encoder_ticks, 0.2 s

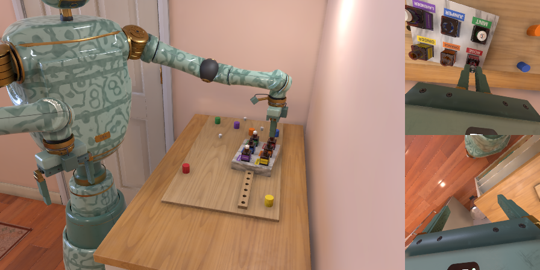R joints 84 57 -93 130 -133 102 -139, 345 -224 1028, 0 0 -100, 0 100 0, 110. L joints 57 47 -36 51 93 -113 49, 519 525 973, -1 0 -100, -34 94 1, 14. Torso joints 421. Base. Camera 1047 -494 1526, -59 67 -45, 75 66 0
3008,2701,985,3521,538,3208,468,110,2696,2582,1634,2627,3105,758,2604,14,421,0,0,2048

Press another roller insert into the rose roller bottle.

3008,2699,985,3520,538,3209,468,110,2697,2576,1634,2614,3097,768,2592,0,421,0,0,2048
